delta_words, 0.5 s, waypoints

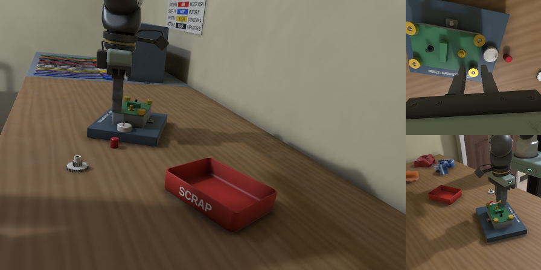R -166 185 683, 0 100 0, 25 0 -97, 27. Camera 256, 5 32 95, 99 -14 0

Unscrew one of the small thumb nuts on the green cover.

R down 1 cw 65
